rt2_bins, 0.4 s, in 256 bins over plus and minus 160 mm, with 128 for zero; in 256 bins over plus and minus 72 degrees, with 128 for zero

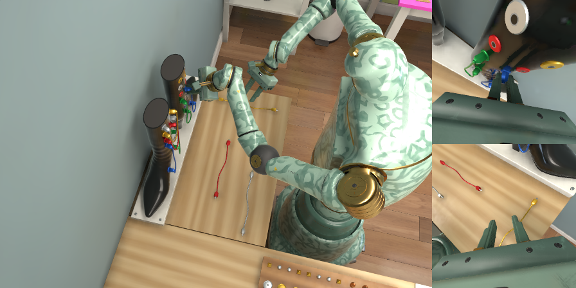R 417 -240 100, 37 44 -82, 76 -65 0, 34. L 620 -135 215, 70 -13 -71, 27 -87 42, 12. Base. Camera 348 730 1459, 9 -47 -88, -97 -22 2

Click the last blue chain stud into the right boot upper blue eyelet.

0 128 128 128 128 128 128 177 128 128 128 128 128 128 175 128 128 128
